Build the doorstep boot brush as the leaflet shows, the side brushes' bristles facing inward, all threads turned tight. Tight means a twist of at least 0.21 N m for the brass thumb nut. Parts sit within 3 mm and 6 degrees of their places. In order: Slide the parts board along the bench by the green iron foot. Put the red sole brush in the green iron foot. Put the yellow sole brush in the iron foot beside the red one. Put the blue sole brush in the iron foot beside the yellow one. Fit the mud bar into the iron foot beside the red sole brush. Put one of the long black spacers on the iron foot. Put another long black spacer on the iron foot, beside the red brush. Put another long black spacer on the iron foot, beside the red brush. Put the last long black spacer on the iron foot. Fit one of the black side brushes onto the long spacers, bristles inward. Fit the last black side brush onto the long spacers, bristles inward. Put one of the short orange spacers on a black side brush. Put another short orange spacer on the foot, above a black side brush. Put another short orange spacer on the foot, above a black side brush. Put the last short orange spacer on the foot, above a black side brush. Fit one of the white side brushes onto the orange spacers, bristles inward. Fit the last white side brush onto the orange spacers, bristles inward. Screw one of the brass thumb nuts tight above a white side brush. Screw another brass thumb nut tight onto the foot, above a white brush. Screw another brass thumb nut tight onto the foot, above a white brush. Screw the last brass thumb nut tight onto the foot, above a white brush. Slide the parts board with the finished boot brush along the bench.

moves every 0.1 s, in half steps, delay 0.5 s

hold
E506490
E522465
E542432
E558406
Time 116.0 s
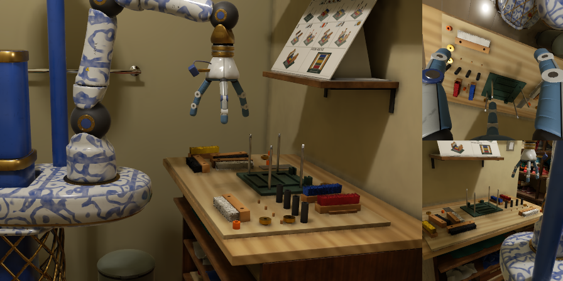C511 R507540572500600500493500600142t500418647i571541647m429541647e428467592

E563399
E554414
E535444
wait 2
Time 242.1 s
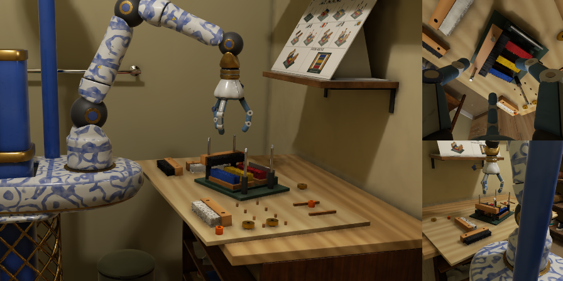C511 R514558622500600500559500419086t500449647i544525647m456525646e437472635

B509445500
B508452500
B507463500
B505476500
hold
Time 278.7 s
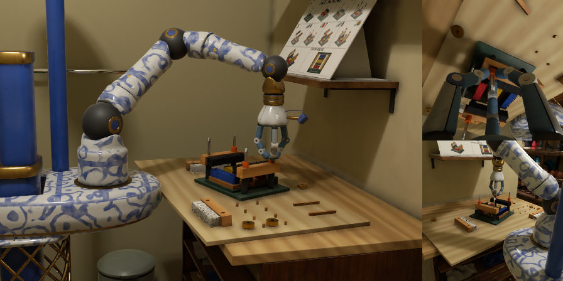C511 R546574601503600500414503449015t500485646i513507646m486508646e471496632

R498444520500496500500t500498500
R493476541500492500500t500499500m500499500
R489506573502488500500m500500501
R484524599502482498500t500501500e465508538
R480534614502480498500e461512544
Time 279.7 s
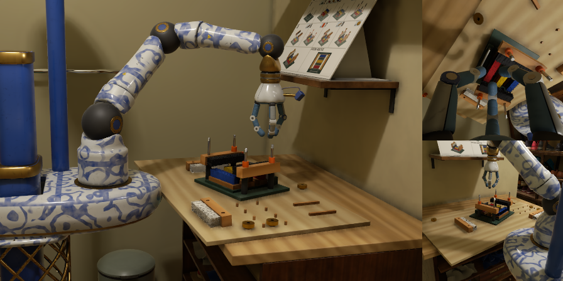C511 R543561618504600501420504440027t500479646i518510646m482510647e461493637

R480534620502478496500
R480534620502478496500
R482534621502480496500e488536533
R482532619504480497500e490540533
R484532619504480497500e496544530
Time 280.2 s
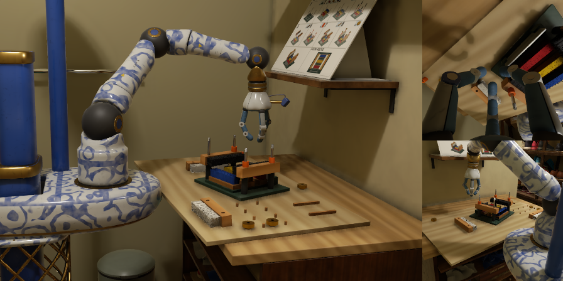C511 R537570650506600505433507426026t500479646i519511647m482510646e453497646

R486532619504478497500
R494532620503478494500
R502532619503480494500
R511530614505482495500
R514528600504482497500
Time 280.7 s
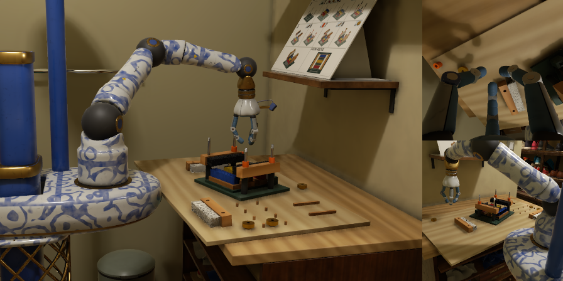C511 R532579682507599507448510415026t500479646i519510647m482510646e450507654

R512530566504488497500
R508532533504494498500
R505518513
hold
hold
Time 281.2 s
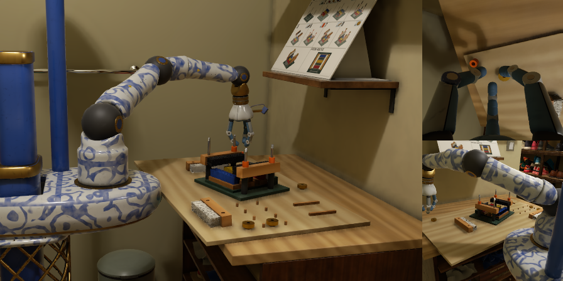C511 R530588712509599510465513407026t500479646i519510647m482510646e461524658

R502498498500500500500
hold
hold
hold
R492516499t500499500i499500499
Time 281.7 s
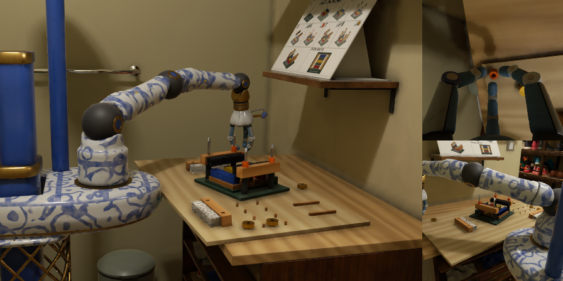C511 R531593719510599512469514406026t500479646i519510647m482510646e464529658

R488530499t500503499i495497497m504498498
R490522499t500501501i498499500m501499501
R496506500t500503501i497498501m503498501
Rt500503501m502499501
Rt500505500i496498500m505498500
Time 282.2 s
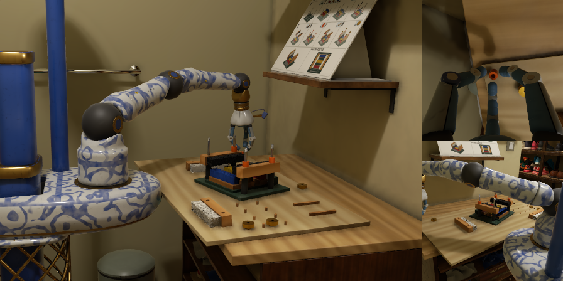C511 R532593719510599512469514406026t500479646i519510647m482510646e464530658

R500500500t500506500i495497500m505497500
Rt500506500i495497500m505497500
Rt500502499i498499499m503499499
Rt500505496i493496495m507496495
Rt500509494i488494492m512493492
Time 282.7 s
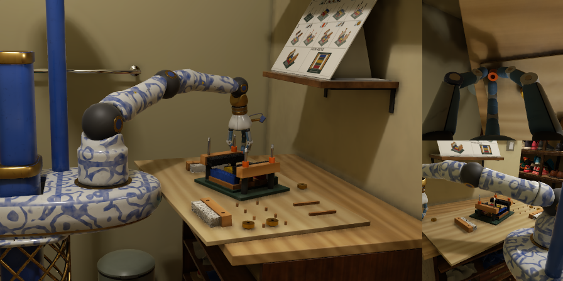C511 R530597719510599512469514406018t500483647i515508647m485509647e462529659

R500498498t500510495i487493492m513493492
R497480492500496500500i488494493
R494466481498486500500t500505498m512495494
R484458450494464499500e460446499
R474456416492442499500i491496495e444422493
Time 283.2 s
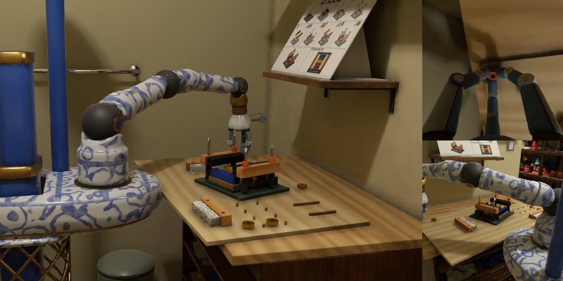C511 R530597719510599512469514406012t500486646i512507646m487507647e462530659

R462454393492428501500e442406481
R459456384490420503500
R462454381490418503500
R462454383492418503500
R462454381494418503500
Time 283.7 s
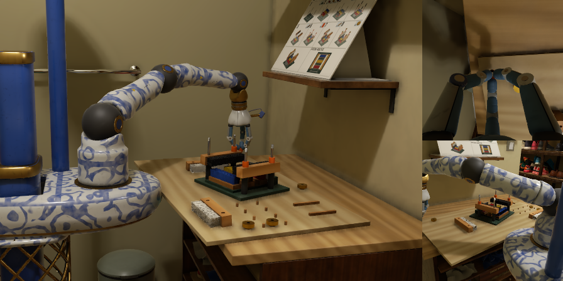C511 R528590712508599511486512402005t500490645i510504644m490505645e454518659

R462454383494418503500
R464452383493418505500e481430427
R464452381495416505500e483436421
R464454381497416508500e486438414
R464454383499418508500e487444406
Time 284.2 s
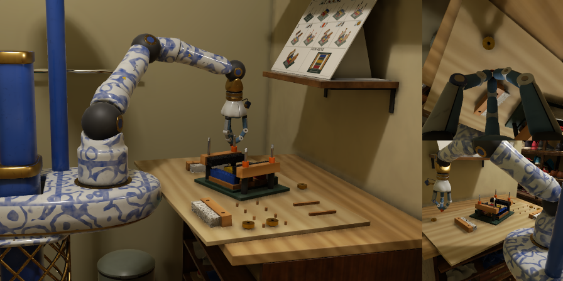C511 R519578682500600508554507416005t500490645i510504644m490505645e444494646

R464452383501418508500e486450402
R464452383503420508500
R467456391503426508500
R473464406501436508500
R481484437499456506500
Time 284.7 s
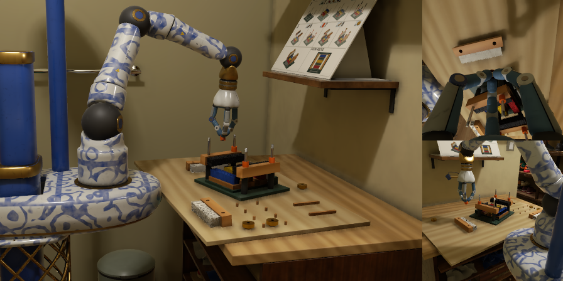C511 R509566652493600504596508474005t500490645i510504644m490505645e440476623

R490502465500474504500
R496508485
hold
hold
hold
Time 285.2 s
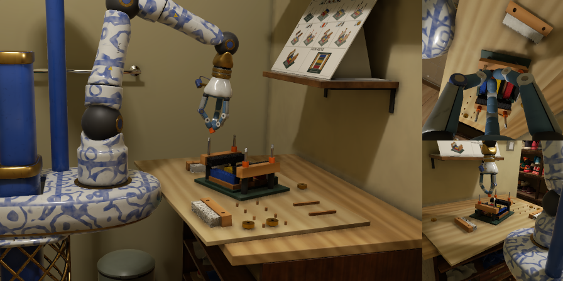C511 R501556626486599500594513532005t500490645i510504644m490505645e436469603

R486498514500496496500
R470498531501492492500
R452500551502486486500
R440506561504484484500
R443524560504484484500
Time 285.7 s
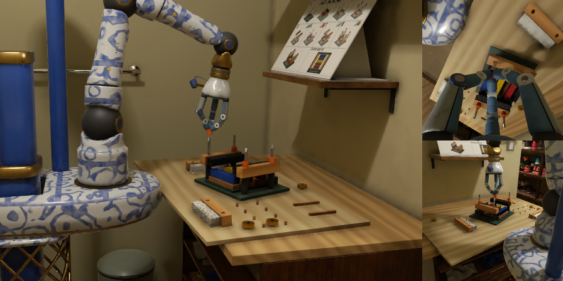C511 R500557622484599498589515543005t500490645i510504644m490505645e436468600

R452544549503488488500
R470568533501492492500
R482588518
R491600507502498498500
R498600502
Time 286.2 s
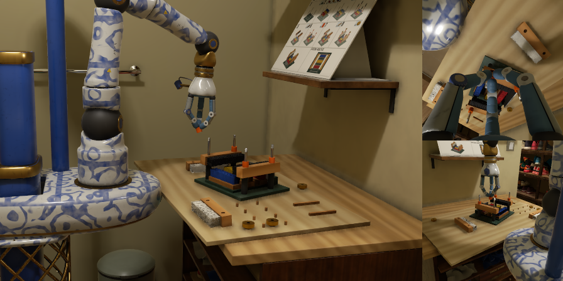C511 R488559634496600499585504553005t500490645i510504644m490505645e431466587

R502580496e507514575
R502556498
R500534498
R500524498
R500522500500500500500
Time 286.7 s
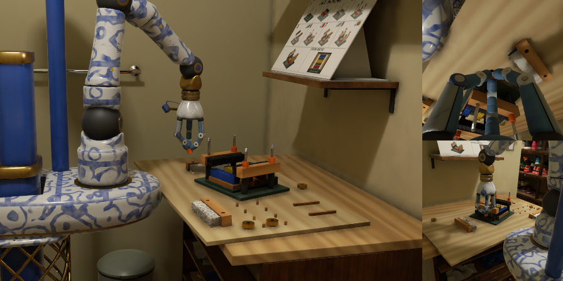C511 R483582639500600500583500556005t500490645i510504644m490505645e432468601

R500522500
R500520500
R500518500
hold
R500504500
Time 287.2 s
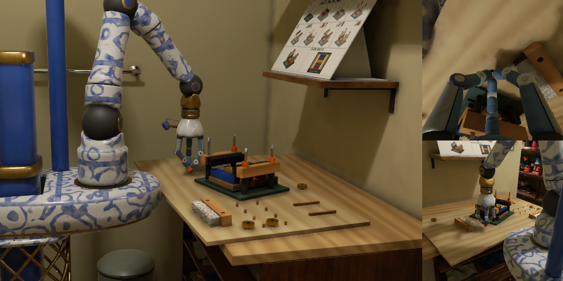C511 R484592639500600500583500556005t500490645i510504644m490505645e434470612

hold
hold
R498502498t500503498i492497496m508496495
R498500500t500496500i500502499m500501498
Rt500488502i508507502m492505501
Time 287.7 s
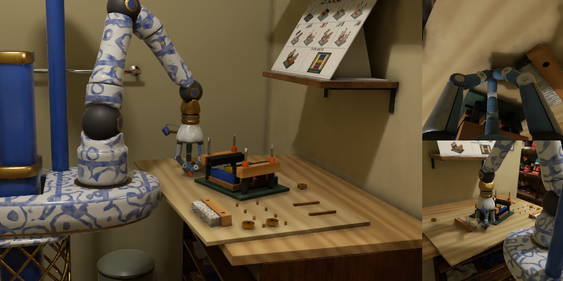C511 R484595639500600500583500556005t500490645i510504644m490505645e435472615

R500498500t500485502i512509502m489507502
R500484498500498500500t500488502m489507502
R500468498500492500500t500497501i504502501m496502501
R502468500500472500500t500498500i503502500m497502500
R502480502500452500500i502501500
R504488502500440500500
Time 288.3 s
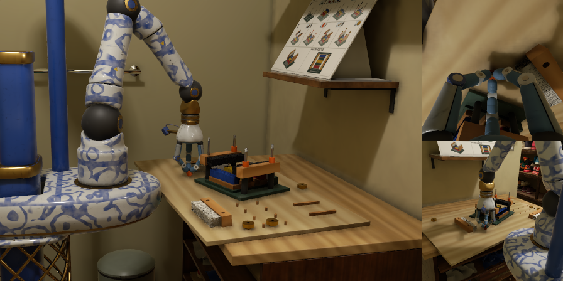C511 R484595639500600500583500556011t500486645i511506644m488506644e435472614

R502494500500440500500
R500508500500456500500
R500520500500476500500
R500516500500490500500
R500506500
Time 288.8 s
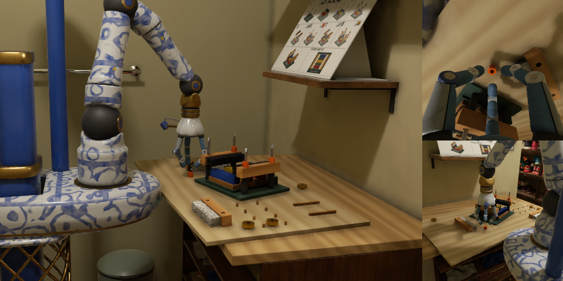C511 R484590639500600500566500575035t500475646i522513646m478513646e434469608

hold
hold
R502502498500480500500
R502506496500458500500
R502510496500442500500
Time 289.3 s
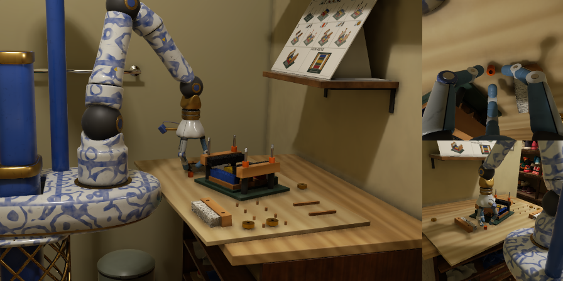C511 R484592639500600500543500590036t500474646i523513646m478513646e436470610

R502514496500436500500t500502500i498499500m501499500
R502520498500450500500t500504500i496498500m503498500
R502526498500468500500t500504500
R502518500500486500500t500504500i496498500m503498500
R500506498t500504500i496498500m503498500
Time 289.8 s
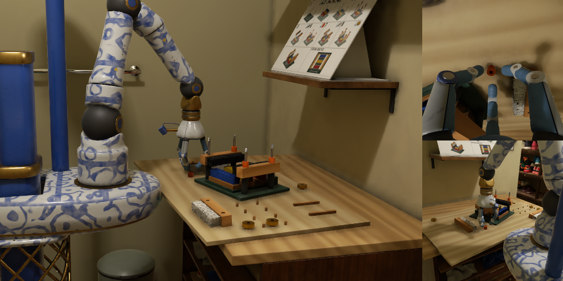C511 R484593638500600500525500597036t500474646i523513646m478513646e437470610

Rt500504500i496498500m503498500
R500500500500500500500t500504500i496498500m504498500
Rt500504500i496497500
Rt500504500i496497500m504498500
Rt500504500i496497500m504498500
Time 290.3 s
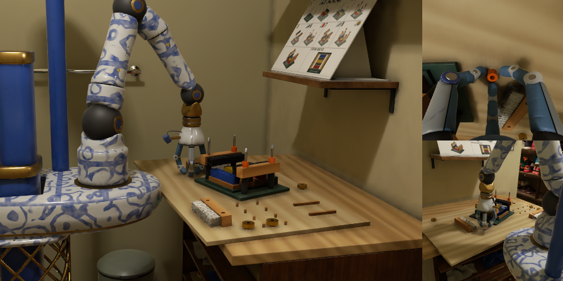C511 R485598638500600500492500600027t500479646i518511646m481511646e440472612

Rt500499500i499500500
Rt500502499i496498498m503498499
Rt500506497i491495495m507496496
Rt500511495i487493492m511494493
R500496500i488493493
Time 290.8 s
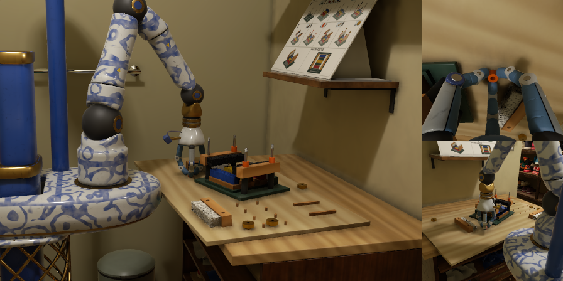C511 R485598638500600500492500600016t500485647i513508647m485508646e440472613

R500478500t500509496
R500454500
R500424498m510495495
R503402494500504500500
R512394485500516500500
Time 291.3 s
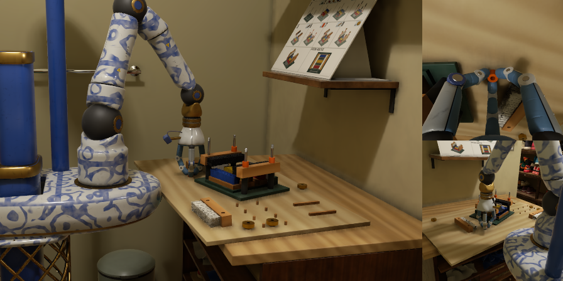C511 R485598638500600500492500600012t500486646i512507646m487507646e440472612

R525398475500532500500
R541408459498552502500
R551418444498566502500
R551434442500568500500
R547448447500562500500
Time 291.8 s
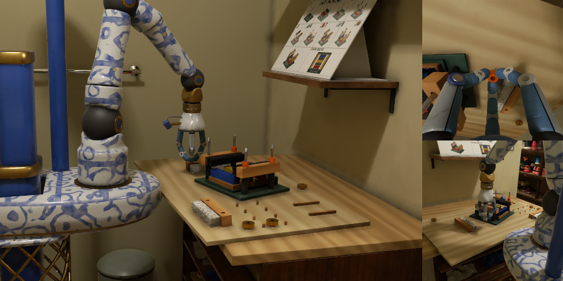C511 R485580637500600500495500600012t500487646i512507646m487507646e433467596

R531476463498542500500
R516500482498522500500
R507508493498510500500
hold
hold
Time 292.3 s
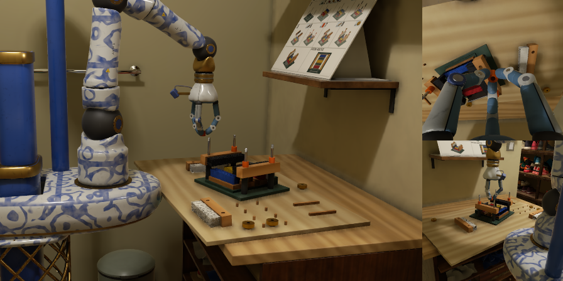C511 R496559625500600501543499590012t500487646i512507646m487507646e431466586

hold
R498510500502500500500
R496518500502500502500
R498520498502500502500
R500518500i489492493m510496495
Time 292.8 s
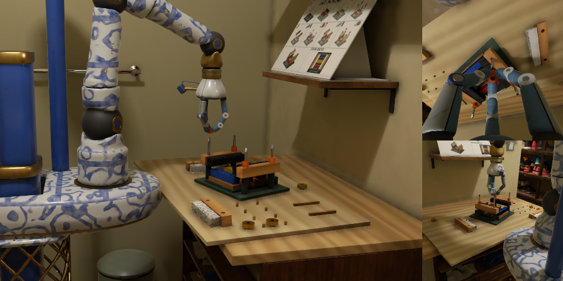C511 R500558621500600500557500582012t500487646i512507646m487507646e431466587

R500518500
R498516500
R500510500
hold
hold
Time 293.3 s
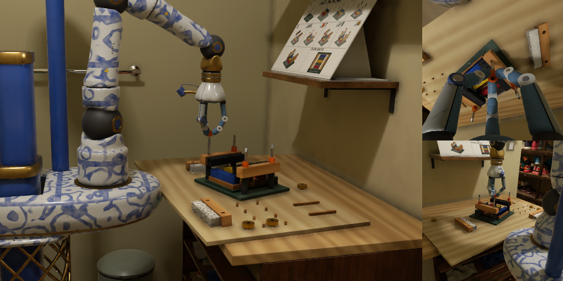C511 R499561621499600501557500582012t500487646i512507646m487507646e432466588

hold
R500522500
R500546500
R500556500
R500548500
